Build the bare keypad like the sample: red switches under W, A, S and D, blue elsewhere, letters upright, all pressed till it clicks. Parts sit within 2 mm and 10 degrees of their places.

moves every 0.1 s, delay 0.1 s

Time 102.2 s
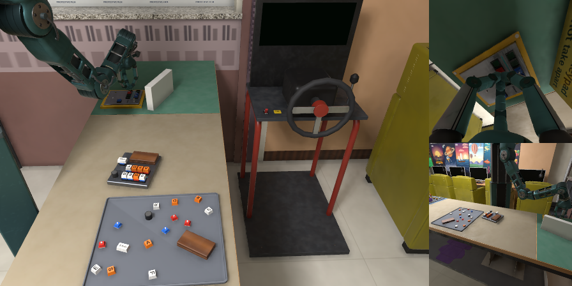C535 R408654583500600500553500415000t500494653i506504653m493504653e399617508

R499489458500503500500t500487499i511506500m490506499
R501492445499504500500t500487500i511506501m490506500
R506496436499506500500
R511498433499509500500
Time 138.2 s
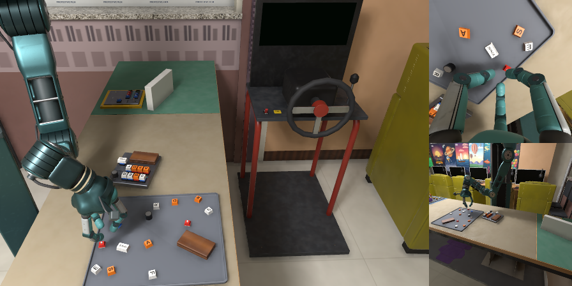C535 R436654381500600500403500477023t500480652i517510653m483510653e397627432

R499509497
R500505500
R500503500
R500501500
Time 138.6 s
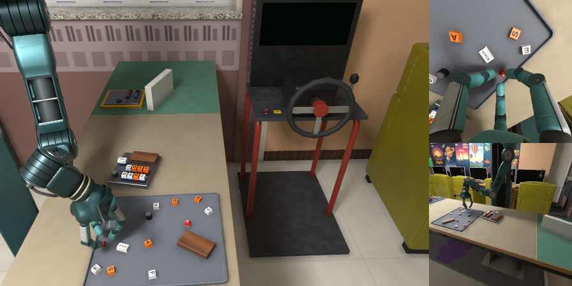C535 R435657380500600500402500478023t500480652i517510653m483510653e396627432

R500501500
hold
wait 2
R499506501500501500500
R498511501500502501500
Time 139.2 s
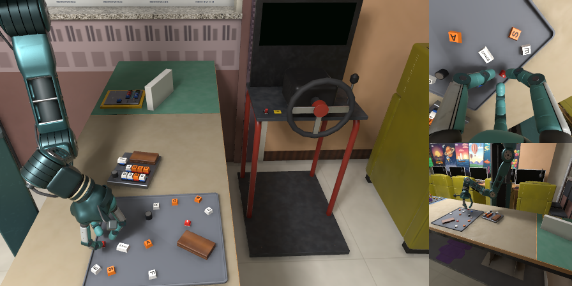C535 R435658380500600500402500478023t500480652i517510653m483510653e396627433

R499513501500502501500
R500510500500501500500
R500506500
R500503500
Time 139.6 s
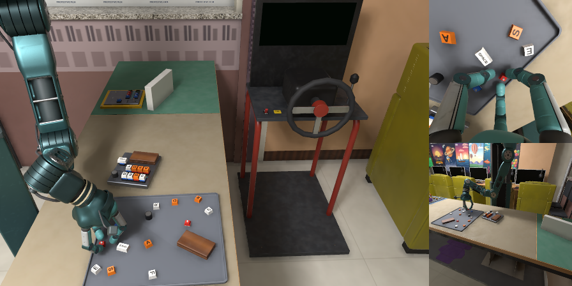C535 R435662380500600500402500480023t500480652i517510653m483510653e396628434

hold
R500501500
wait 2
Rt500502500i497498500m503498500
Rt500504500i495497500m505497500
